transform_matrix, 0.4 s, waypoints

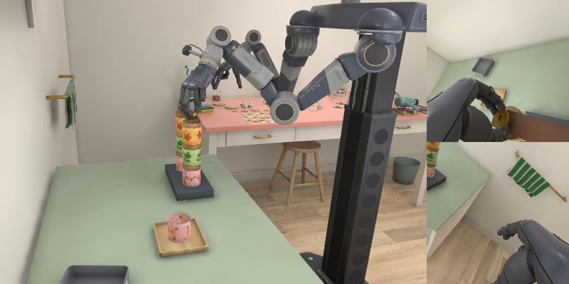R 306 -418 1058, 0 0 -100, 100 0 0, 96, tips 15 -12 123, 23 106 124, 6 106 125, -10 40 66, -22 39 60. L 581 55 1074, 0 -1 -100, -75 -66 0, 22, tips 14 -27 124, 24 -64 125, 7 -64 125, -10 -43 56, -22 -42 51. Base. Camera 838 1118 1344, -28 -91 -32, -96 28 3
right matrix: 0.001 1.000 -0.002 0.306 1.000 -0.001 0.002 -0.418 0.002 -0.002 -1.000 1.058; gripper: 0.096; thumb: 0.015 -0.012 0.123; index: 0.023 0.106 0.124; middle: 0.006 0.106 0.125; ring: -0.010 0.040 0.066; little: -0.022 0.039 0.060
left matrix: 0.660 -0.751 0.003 0.581 -0.751 -0.660 -0.006 0.055 0.007 0.002 -1.000 1.074; gripper: 0.022; thumb: 0.014 -0.027 0.124; index: 0.024 -0.064 0.125; middle: 0.007 -0.064 0.125; ring: -0.010 -0.043 0.056; little: -0.022 -0.042 0.051
base: 0.000 0.000 0.000

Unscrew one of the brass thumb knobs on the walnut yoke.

right matrix: 0.000 1.000 -0.002 0.307 1.000 0.000 0.001 -0.418 0.001 -0.002 -1.000 1.058; little: -0.021 0.039 0.060
left matrix: 0.795 -0.606 -0.004 0.582 -0.606 -0.795 0.001 0.055 -0.004 0.001 -1.000 1.074; gripper: 0.025; thumb: 0.015 -0.025 0.124; index: 0.024 -0.067 0.125; middle: 0.007 -0.066 0.125; ring: -0.010 -0.042 0.056
